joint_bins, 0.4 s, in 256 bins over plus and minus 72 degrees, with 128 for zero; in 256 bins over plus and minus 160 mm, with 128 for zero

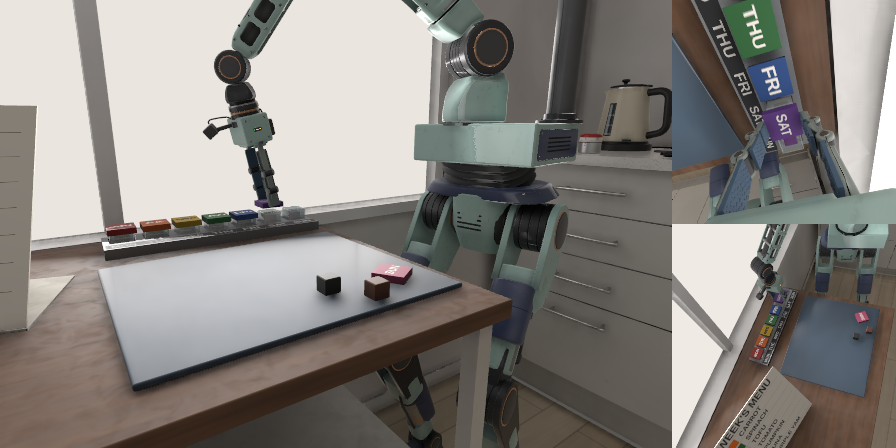R joints 34 45 -10 99 0 47 -31, 353 -324 83, -22 4 -97, -18 -98 0, 50. Torso joints 371. Base. Camera 868 475 235, -66 -72 -23, -74 68 0

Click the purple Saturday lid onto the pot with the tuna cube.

125 125 126 137 127 115 131 74 128 128 128 128
